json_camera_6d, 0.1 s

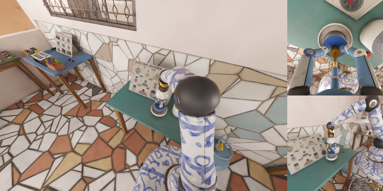R 124 59 723, 0 67 74, 84 40 -36, 23, tips 0 -19 146, 17 11 146, -17 10 147. Base. Camera 1528, 0 -66 -75
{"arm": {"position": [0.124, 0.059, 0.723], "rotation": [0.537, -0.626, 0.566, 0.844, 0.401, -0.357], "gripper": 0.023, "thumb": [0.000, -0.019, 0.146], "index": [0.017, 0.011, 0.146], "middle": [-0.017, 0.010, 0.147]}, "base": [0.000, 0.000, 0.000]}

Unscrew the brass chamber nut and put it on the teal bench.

{"arm": {"position": [0.124, 0.059, 0.723], "rotation": [0.113, -0.738, 0.665, 0.994, 0.083, -0.076], "gripper": 0.009, "thumb": [0.000, -0.009, 0.141], "index": [0.004, 0.002, 0.139], "middle": [-0.001, 0.001, 0.138]}, "base": [0.000, 0.000, 0.000]}
